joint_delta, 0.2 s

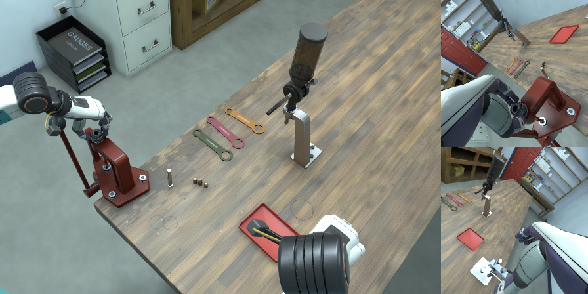R joints 128 49 -78 92 -92 99 -137, 520 -233 437, 0 0 -100, 100 0 0, 93, tips 15 -10 122, 21 103 119, 4 105 123, -13 105 119, -28 101 98. L joints 134 83 -117 105 94 -64 5, 498 400 199, -1 0 -100, -95 30 1, 32, tips 15 -24 122, 21 -71 123, 4 -71 123, -12 -72 120, -28 -73 108. Torso joints 381. Camera 205 -257 1085, 46 36 -81, 68 -73 6

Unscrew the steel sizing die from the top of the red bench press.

R500501500501500500500500 L455475527403689478169499t500500500i500500500m500499500r500500500l500500500
